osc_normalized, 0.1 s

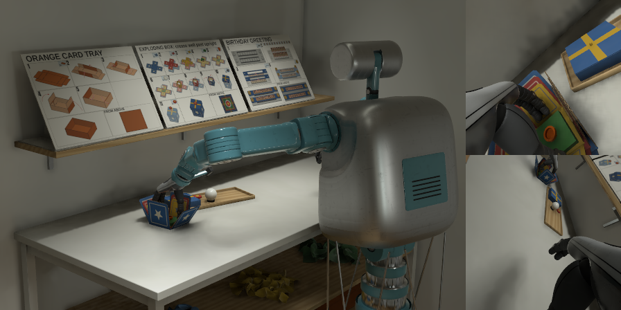R 416 -165 124, 14 -12 -98, 43 90 -5, 96, tips 15 -27 114, 21 121 115, 4 121 115. L 452 518 30, -1 1 -100, -92 -40 0, 59, tips 16 -8 125, 24 -80 126, 6 -82 125. Base. Camera -1413 1514 740, 81 -54 -24, -55 -83 1

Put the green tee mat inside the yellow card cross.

[0.000, 0.000, 0.000, 0.000, 0.000, 0.000, -1.00, 0.000, 0.000, 0.000, 0.000, 0.000, 0.000, 0.000, 0.000, 0.000, -0.002, 0.000, 0.062, 0.000, 0.000, 0.000, -0.27, 0.000, 0.000, 0.000, 0.000, -0.006, 0.000, 0.000, 0.000, 0.000, 0.000, 0.000, 0.000]
